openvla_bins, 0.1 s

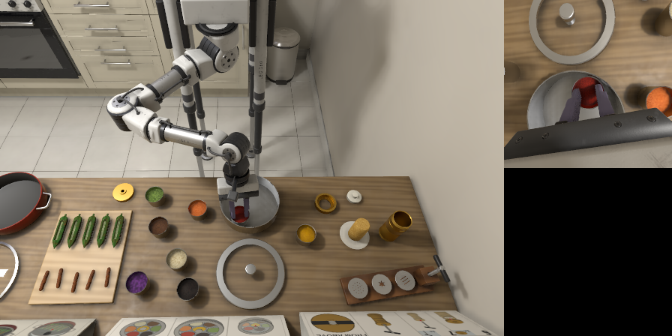R -36 133 903, 3 83 56, -99 11 -10, 28. Base. Camera 883, 2 -56 -83

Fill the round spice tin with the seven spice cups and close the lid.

128 129 129 128 128 128 73 128 128 128
